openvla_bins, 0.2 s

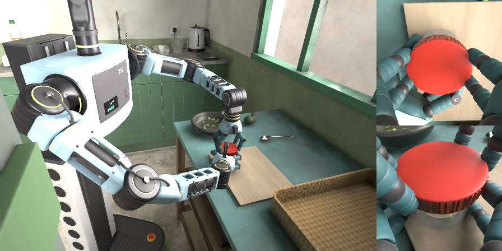R 159 129 968, 26 -16 95, 96 16 -23, 64, tips 18 -38 131, 19 42 131, -19 43 131, -19 -38 130. L 162 89 947, -2 86 51, 96 -13 24, 59, tips 19 38 130, 19 -38 131, -19 -39 131, -19 39 131. Base. Camera 633, 2 -87 -50

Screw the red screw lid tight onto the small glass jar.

128 128 128 128 128 128 172 128 121 128 128 133 128 128 133 128 128 122 128 128 128 128 128 128 128 102 128 128 128 128 128 128 128 128 128 128 128 128 128 128 128
